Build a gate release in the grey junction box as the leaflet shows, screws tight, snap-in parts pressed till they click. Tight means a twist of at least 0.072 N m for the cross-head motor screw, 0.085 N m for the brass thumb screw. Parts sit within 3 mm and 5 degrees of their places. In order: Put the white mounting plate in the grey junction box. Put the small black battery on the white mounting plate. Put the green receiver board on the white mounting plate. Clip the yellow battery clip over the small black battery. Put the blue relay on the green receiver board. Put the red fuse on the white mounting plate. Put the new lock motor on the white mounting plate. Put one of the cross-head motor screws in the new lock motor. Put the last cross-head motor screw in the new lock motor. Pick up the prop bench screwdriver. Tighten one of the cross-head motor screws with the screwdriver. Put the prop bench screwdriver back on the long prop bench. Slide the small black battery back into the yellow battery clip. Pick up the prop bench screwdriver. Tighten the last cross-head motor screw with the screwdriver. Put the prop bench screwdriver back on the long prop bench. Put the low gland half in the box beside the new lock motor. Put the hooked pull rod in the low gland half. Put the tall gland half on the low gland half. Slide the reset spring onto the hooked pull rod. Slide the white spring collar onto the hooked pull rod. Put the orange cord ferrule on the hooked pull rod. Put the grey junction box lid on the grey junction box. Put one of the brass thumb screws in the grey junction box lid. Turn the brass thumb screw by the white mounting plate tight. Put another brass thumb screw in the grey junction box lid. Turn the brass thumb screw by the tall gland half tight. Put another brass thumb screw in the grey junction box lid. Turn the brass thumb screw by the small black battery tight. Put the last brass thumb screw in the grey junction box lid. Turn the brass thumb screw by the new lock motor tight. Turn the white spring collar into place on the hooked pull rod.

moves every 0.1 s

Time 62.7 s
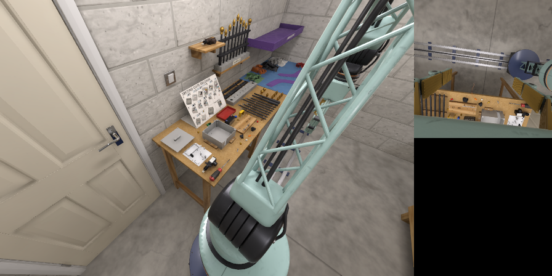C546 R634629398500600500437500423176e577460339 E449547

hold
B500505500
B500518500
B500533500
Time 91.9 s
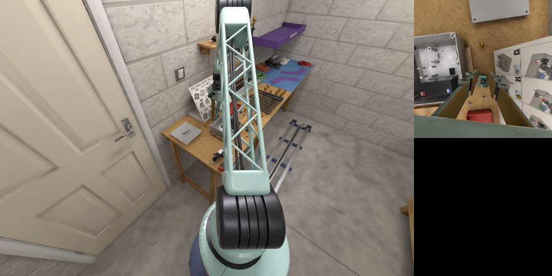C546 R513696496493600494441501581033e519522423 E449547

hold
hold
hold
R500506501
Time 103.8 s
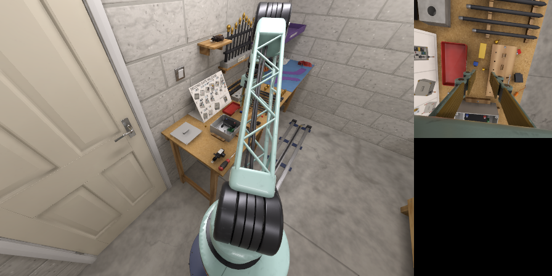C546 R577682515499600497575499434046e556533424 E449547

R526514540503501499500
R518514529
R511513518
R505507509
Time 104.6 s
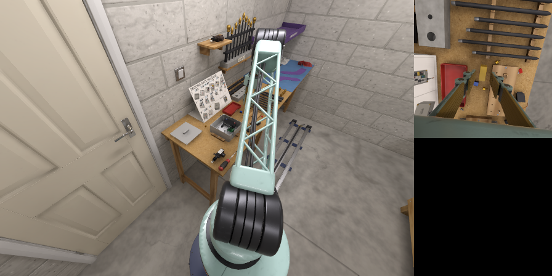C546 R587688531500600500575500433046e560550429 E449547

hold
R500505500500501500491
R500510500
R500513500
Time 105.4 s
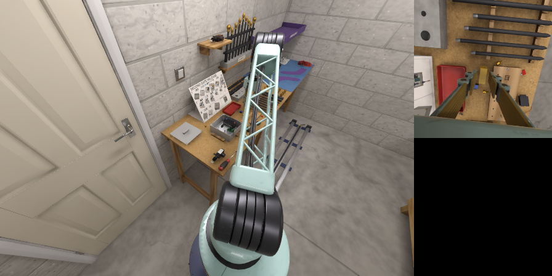C546 R587693531500600500574500433037e561553431 E449547

hold
R500500500500500500463
hold
R500500500
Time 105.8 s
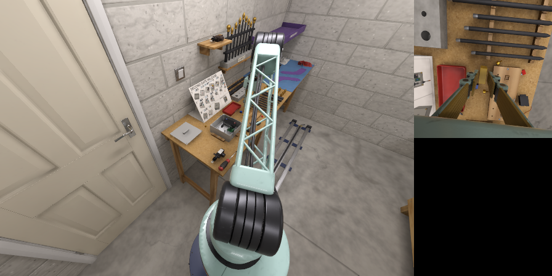C546 R587693531500600500574500433023e561553430 E449547

hold
hold
hold
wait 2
R499492499
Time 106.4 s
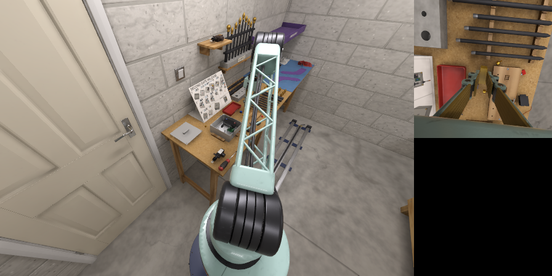C546 R587693531500600500574500433021e561553430 E449547

R498481497
R493469491
R486464483500499500500
R478465474
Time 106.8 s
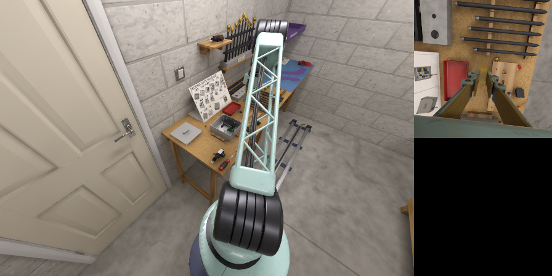C546 R584682527500600502574501433021e558539426 E449547

R473468467498499500500
R469476463497499500500
R468482461497499501500
R467487460497499501500
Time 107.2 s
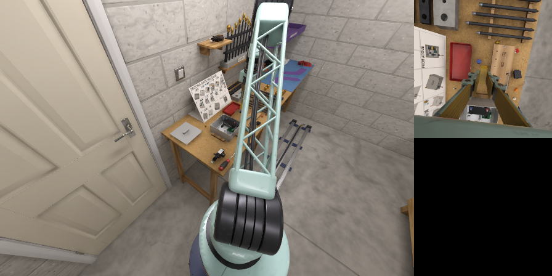C546 R573672514501600503575501434021e550517416 E449547

R467490459497499501500
R466494458497499501500
R466497458
R466501459497499501500
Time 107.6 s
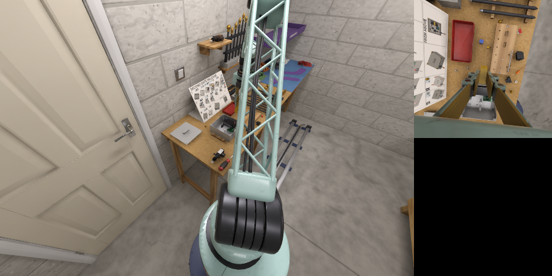C546 R556668494501600502576501435021e542502407 E449547

R467504460
R470511464497499501500
R475516470
R486520483498499501500
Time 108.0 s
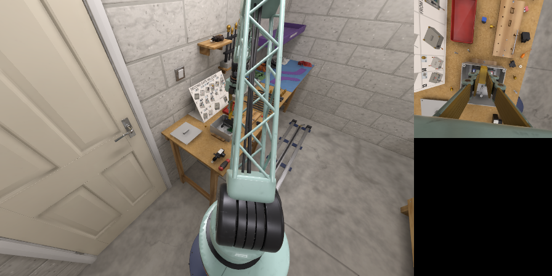C546 R545671479501600501577500436021e535495403 E449547

R496519495
R500512500
hold
hold
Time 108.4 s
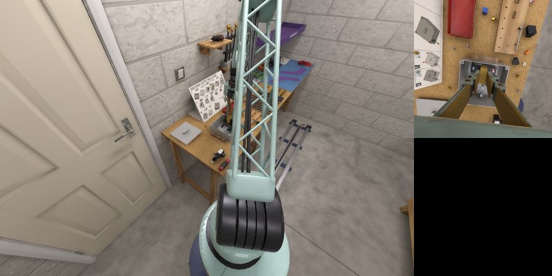C546 R542677476500600499577500437021e535499406 E449547

hold
R501503500502500501500
R501505499503500501500
R501506499
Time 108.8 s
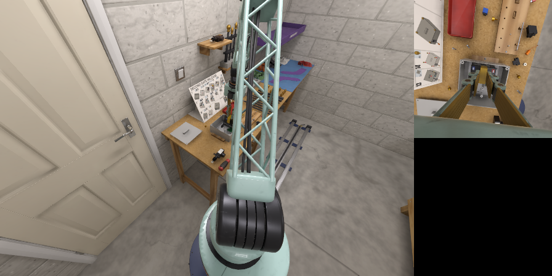C546 R542678476499600502577502437021e535498405 E449547

R500505500
hold
R500501500
hold
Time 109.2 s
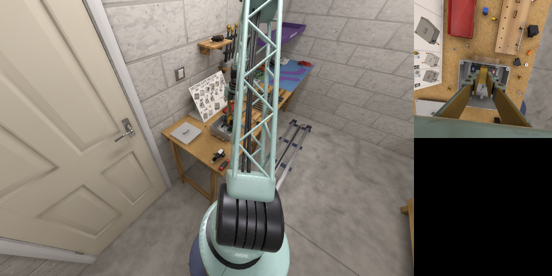C546 R542679476499600502577502437021e535499406 E449547

hold
R500506500
R500512500
R500516500
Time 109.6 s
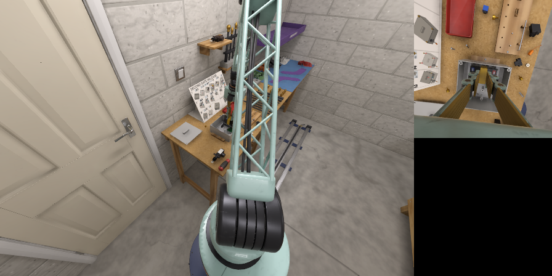C546 R543683476499600502577502437021e536501407 E449547

R500516500501500500500
R500515500
R500512500
R500507500
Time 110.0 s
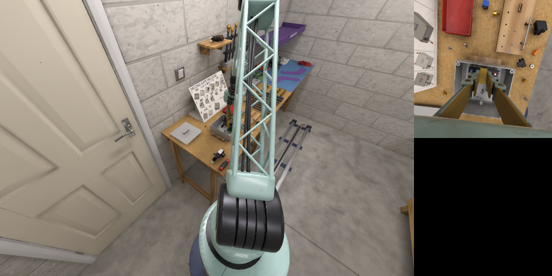C546 R542689476499600503577503437021e536505410 E449547

hold
R500501500
hold
hold
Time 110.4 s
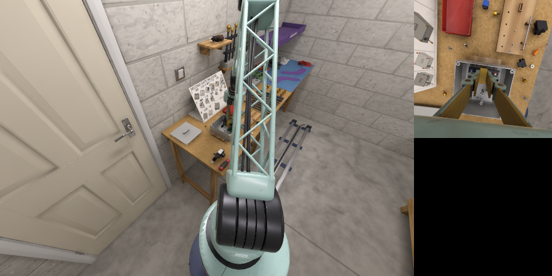C546 R542689476499600503577503437021e536505410 E449547

hold
R501501500500500500510
R501500500500500500507
hold
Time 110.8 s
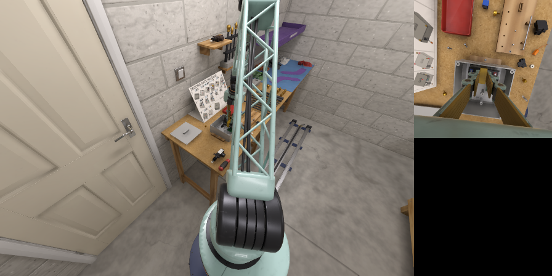C546 R543689476499600502577503437024e536505410 E449547

hold
hold
R500496500
R500492500500500500472
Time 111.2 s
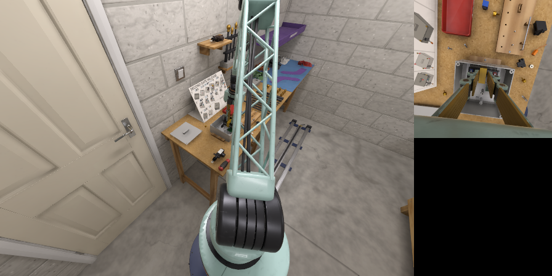C546 R543687476499600503577503437025e536504410 E449547

R498492500499500499500
R497495501497500499500
R498498501
hold
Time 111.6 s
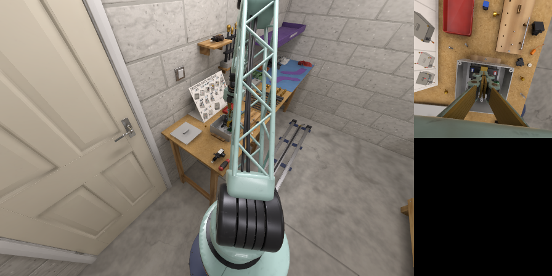C546 R542685476500600500577500437000e535504410 E449547

R500505500
R500510500
R500511500
R500508500
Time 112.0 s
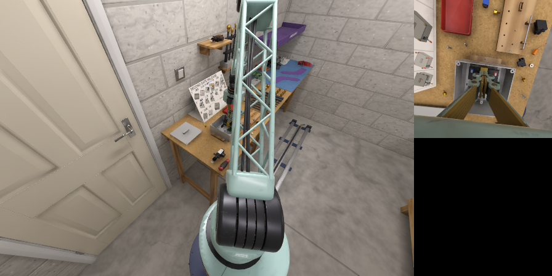C546 R542688477500600500577500437000e535506411 E449547

R500509500
R500511500
R500511500
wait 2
R500507500
R500502500
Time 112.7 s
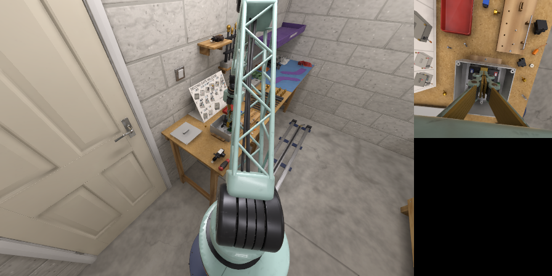C546 R542688477500600500577500437000e535506411 E449547

R500498500
R500495500500500500525
R500495500
hold
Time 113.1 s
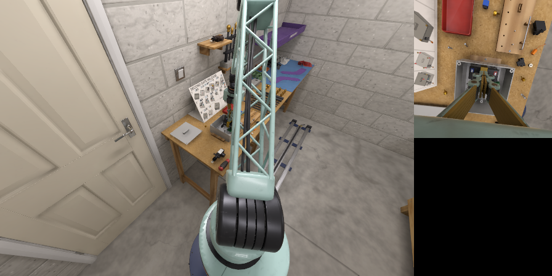C546 R542687476500600500577500437002e535505410 E449547

hold
hold
hold
hold
R500503500
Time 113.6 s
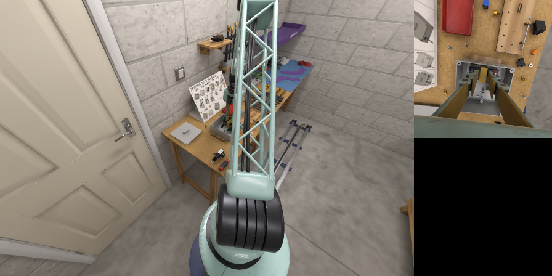C546 R542687476500600500577500437031e535505410 E449547

R500506500
R500505500
hold
hold
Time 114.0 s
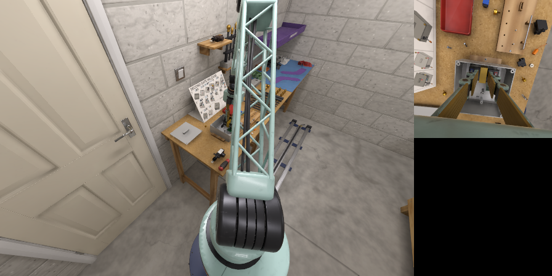C546 R542689476500600500577500437031e535506411 E449547

R500501500500500500469
hold
hold
hold
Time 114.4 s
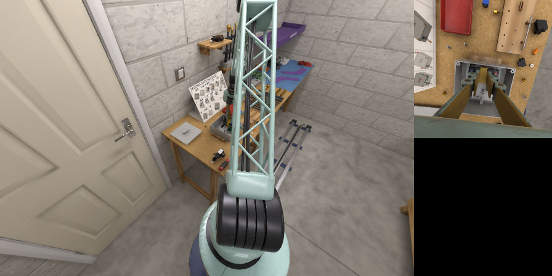C546 R542689476500600500577500437021e535506411 E449547

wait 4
R500498500
R500497500
hold
hold
hold
R500499501
R500500500500500500511
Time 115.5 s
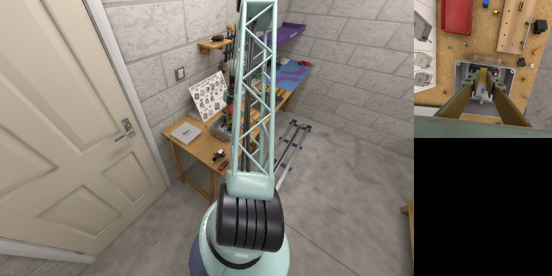C546 R542689476500600500577500437021e535506411 E449547

R500500500
hold
hold
R500499500
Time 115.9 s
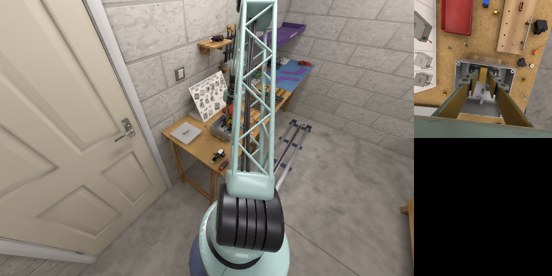C546 R542689476500600500577500437032e535506411 E449547

R500493500
R501485501500500500511
R505478506500501500500
R509476513500502500500
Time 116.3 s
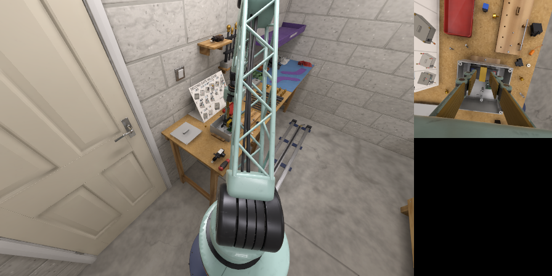C546 R543683478500600501577500436043e535502409 E449547

R517477524499503500500
R523481534499503500500
R527489539500503500500
R528495541500503500500
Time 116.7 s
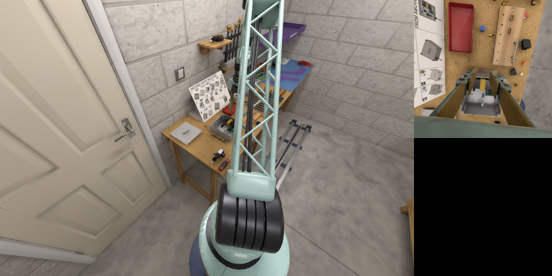C546 R552674491500600499574500433043e540505410 E449547

R528502542501503500500
R528508542501503499500
R527513540502503499500
R527518539
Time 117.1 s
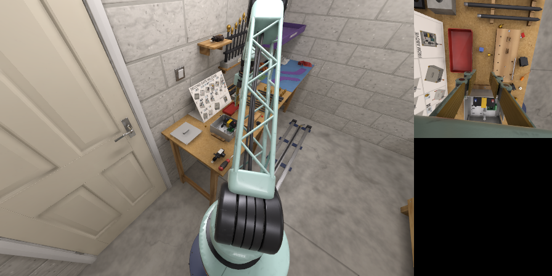C546 R564676508499600498571499430043e547519418 E449547

R525526537502502499500
R522531534502503499500
R518536526503503499500
R513536519503503499500
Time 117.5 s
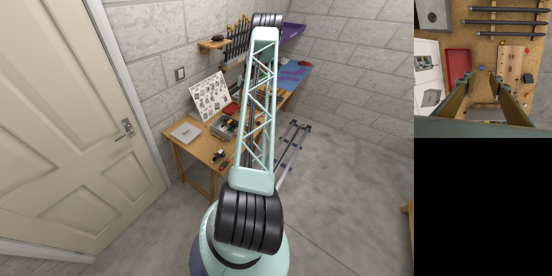C546 R574688522499600497569499427043e553540427 E449547

R508529512
R504521507
R501510502
hold
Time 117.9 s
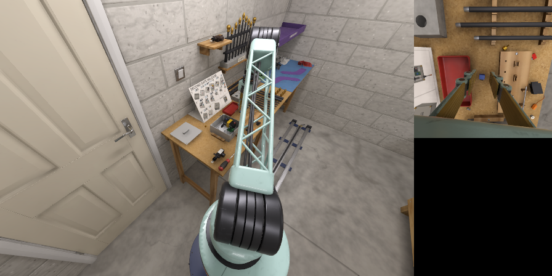C546 R576697526499600498567499426043e555549430 E449547

hold
R500500500
R500502501501500500491
R501506501
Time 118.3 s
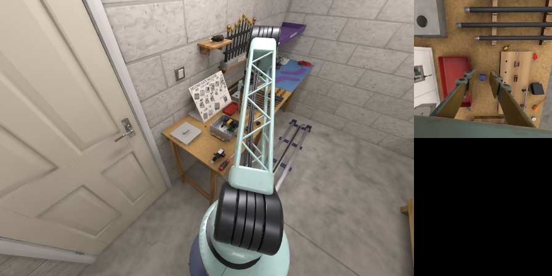C546 R576698526500600500567500426043e555548430 E449547

R501511501500499500500
R501514501
R500513500
R500507500
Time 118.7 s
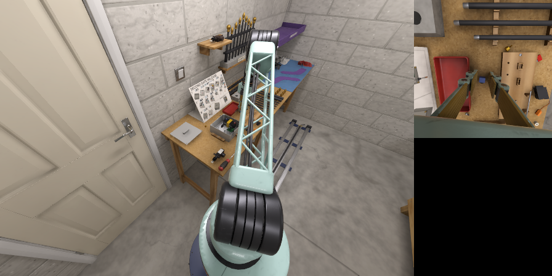C546 R576702526500600499568500427034e555552431 E449547

hold
hold
hold
R500500500500500500466
hold
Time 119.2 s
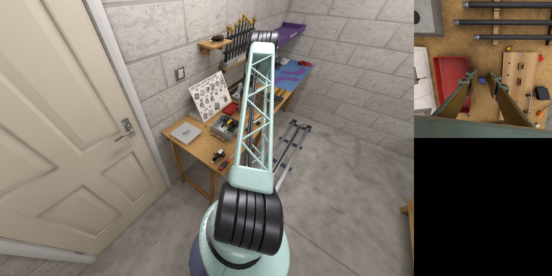C546 R576703526500600500568500427034e555552432 E449547

hold
hold
hold
hold
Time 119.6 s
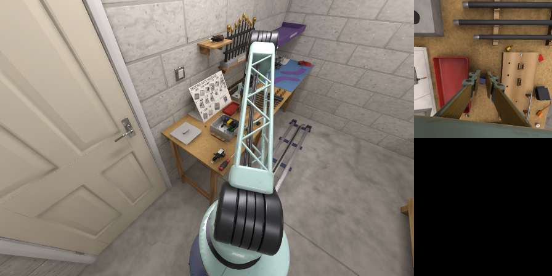C546 R576703526500600500568500427017e555552432 E449547

hold
hold
R500491500
R500483500500501500500
R500482499498509503500
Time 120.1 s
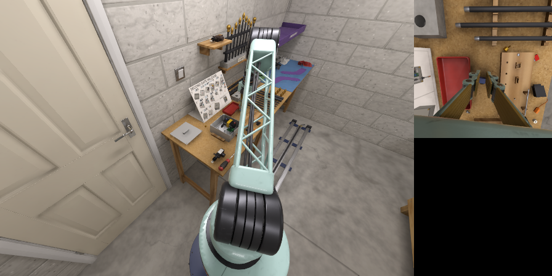C546 R576698527500600500566500425017e555549431 E449547

R501489499496517505500
R502494499495521507500
R503494499495523508500
R504496499495523508500
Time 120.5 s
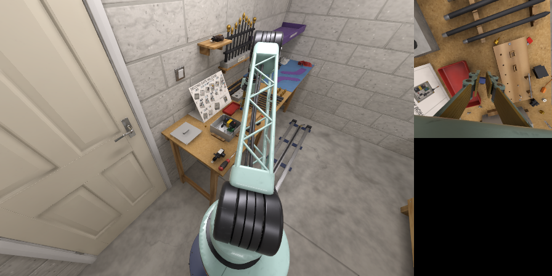C546 R577695526490599495539499408017e559552431 E449547

R504496498495523508500
R504496498494522507500
R504497498494522507500
R504498498493523508500
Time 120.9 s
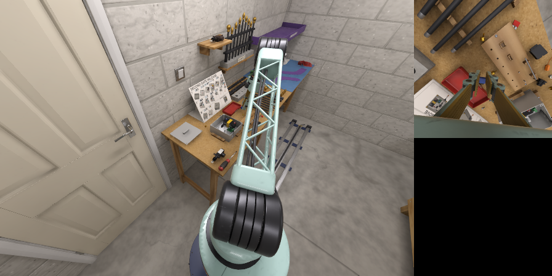C546 R578693525478597492505493400017e566558430 E449547

R505496497493523508500
R506497497493522508500
R505497497493522508500
R505497498492522508500
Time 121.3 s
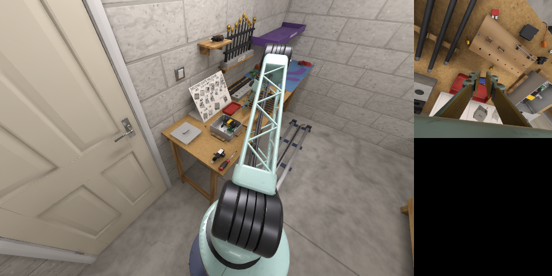C546 R581691524465593491473481406017e573563430 E449547

R506497497491521508500
R507499497491521508500
R507498497491521508500
R507497496491521508500
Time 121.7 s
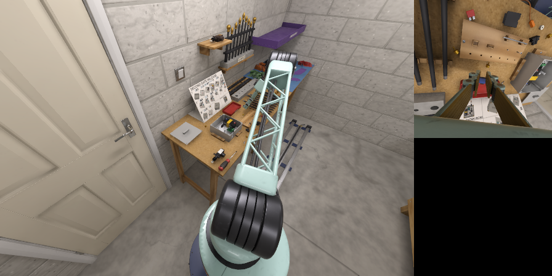C546 R583690523453588492447465423017e581570429 E449547

R506499496490521508500
R507499497490521508500
R507498497490520509500
R507499496490520509500
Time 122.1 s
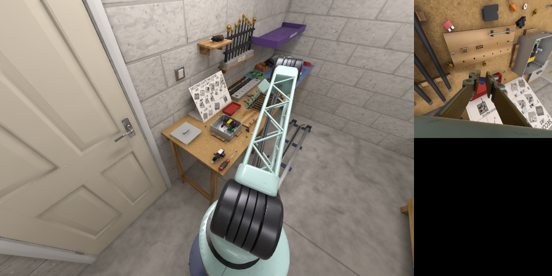C546 R586689521442581496431448449017e588575426 E449547

R507499496489520509500
R507499496489520509500
R508499496488519510500
R508499496488519510500
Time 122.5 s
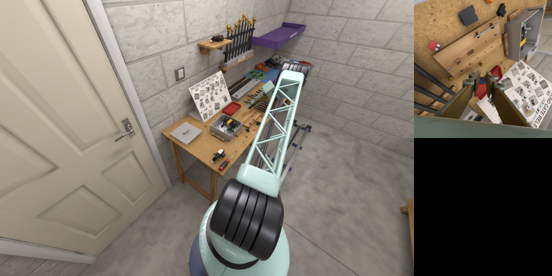C546 R589689520433574500428434477017e596580423 E449547

R508500497488519510500
R508500496488518510500
R508500496488518511500
R507500496488518511500
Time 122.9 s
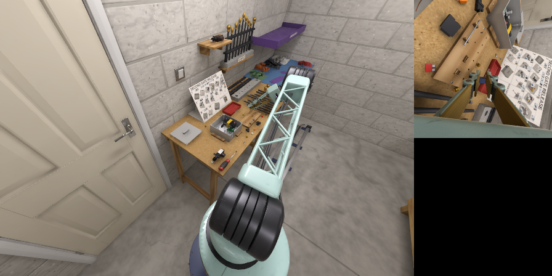C546 R592688518424564507437423511017e603584420 E449547

R508500497488517511500
R508500497487517511500
R507501497487516511500
R504500497493510507500
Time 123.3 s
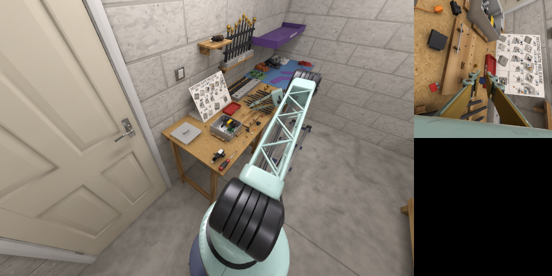C546 R596689517417553517458420543017e609586416 E449547

R502500499498503503500
hold
hold
R502501498494506505500
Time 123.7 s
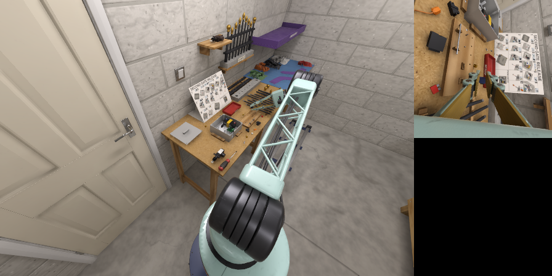C546 R596688517416552518460420545017e610587416 E449547

R506501497489513510500
R508501496487516513500
R507501497486516514500
R507502497487515514500
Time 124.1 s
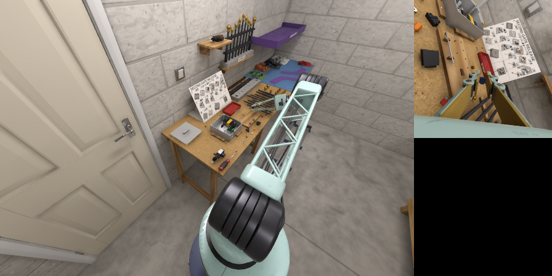C546 R599689515413540528488427567017e615588412 E449547

R507502497487514514500
R507501497487514515500
R506502498487513516500
R506503497487513516500
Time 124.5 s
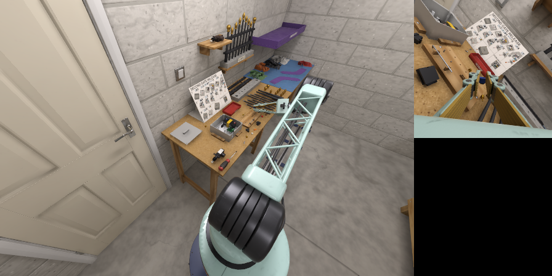C546 R602690514412528540518443580017e620591409 E449547

R505503498487512516500
R505502498487512517500
R505503498487512517500
R505503497488511517500
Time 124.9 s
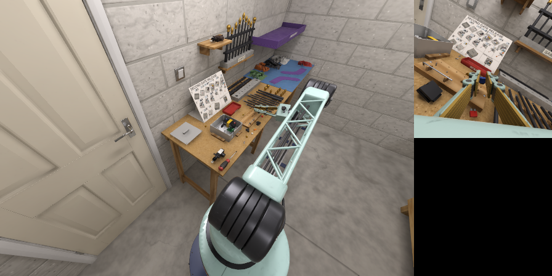C546 R604691513416515551545468583017e623593407 E449547

R504504498489510518500
R503504499489510519500
R502506499489509518500
R502509499493506513500
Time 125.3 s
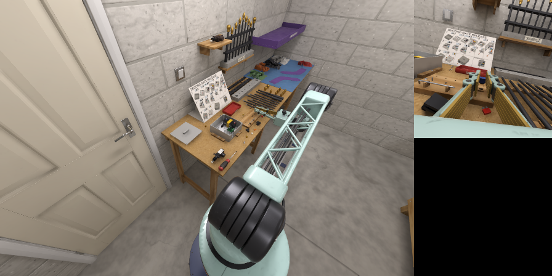C546 R606693513421503562562496579017e625597405 E449547

R501512500497503507500
R500508501
hold
R500500500
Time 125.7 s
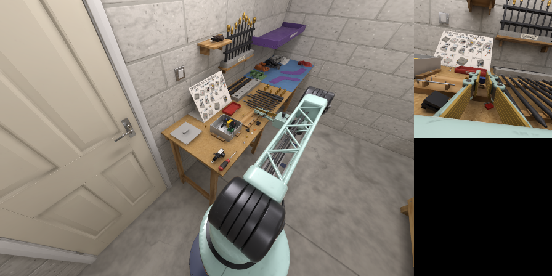C546 R606696513422500563563500578017e626602405 E449547

hold
R500501500
R499503500
R499505500500501500500
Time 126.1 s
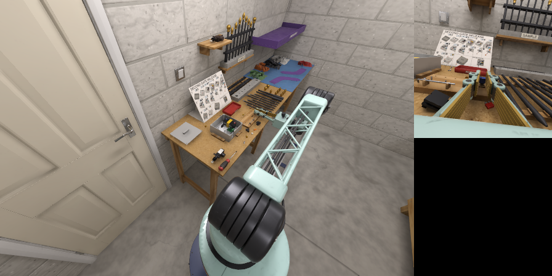C546 R606697513422501563563500578017e625602405 E449547

R499506500
R500506500
hold
hold
